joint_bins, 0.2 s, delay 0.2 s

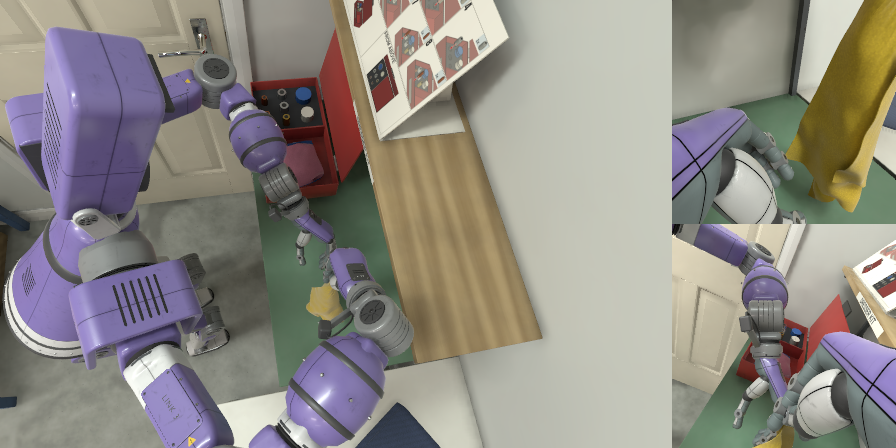R joints 4 112 31 104 150 -71 -48, 403 -250 337, -16 16 -97, 34 94 9, 0, tips 10 54 120, 20 40 121, 3 59 130, -13 47 121. L joints 105 21 -93 109 58 -41 80, 417 -168 147, -34 -50 -80, -86 51 5, 31, tips 15 -24 124, 21 -69 125, 4 -70 125, -12 -70 122. Torso joints 422. Base. Camera 259 -389 1113, 24 28 -93, 89 -43 11

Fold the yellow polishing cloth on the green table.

128 128 128 128 128 128 128 0 128 128 128 128 128 128 128 128 128 128 128 128 126 121 129 125 122 126 131 33 129 113 124 127 135 126 128 131 127 128 129 128 128 128 128 128
